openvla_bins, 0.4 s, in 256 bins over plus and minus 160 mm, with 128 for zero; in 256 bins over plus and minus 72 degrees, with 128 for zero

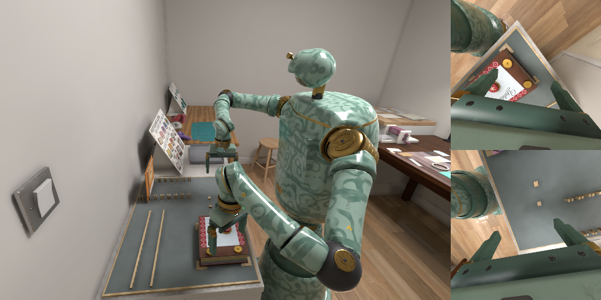R -19 90 1016, -6 91 42, -99 0 -13, 110. L 8 263 669, -4 91 42, -71 27 -65, 110. Base. Camera 1462, 5 -91 -42

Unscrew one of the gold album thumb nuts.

128 128 128 128 128 128 255 124 132 142 126 162 144 255 128 128 128
